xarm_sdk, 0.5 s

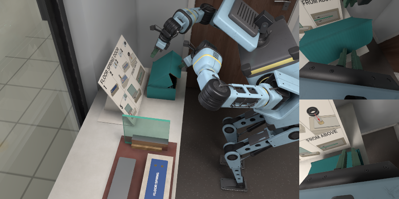R 663 -71 155, 47 -2 -88, -7 -100 -2, 15. L 491 15 159, 51 -38 -77, -60 -80 0, 16. Base. Camera 492 1152 972, 11 -72 -69, -99 -16 0
right.set_servo_cartesian([663.0, -70.7, 155.4, -178.8, -28.2, -4.6])
right.set_gripper_position(115)
left.set_servo_cartesian([490.9, 14.8, 159.0, 179.8, -39.5, -36.6])
left.set_gripper_position(121)
base.move(0.0, 0.0, 0.0)

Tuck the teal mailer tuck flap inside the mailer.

right.set_servo_cartesian([685.2, -1.6, 93.3, -179.1, -15.3, 0.0])
left.set_servo_cartesian([491.8, 15.0, 158.4, 179.8, -39.6, -36.6])
left.set_gripper_position(123)
base.move(0.0, 0.1, 0.0)
